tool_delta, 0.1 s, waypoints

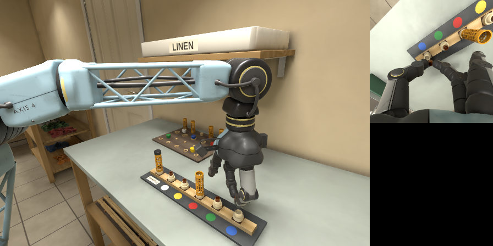R 111 325 379, 0 100 1, -19 -1 98, 7, tips 0 -19 176, 30 103 173, 0 12 178, -30 101 174. Camera 416, -2 33 94, 100 5 0

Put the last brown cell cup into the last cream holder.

R499486514501500499493t500506498i500506496m500490496r500500500
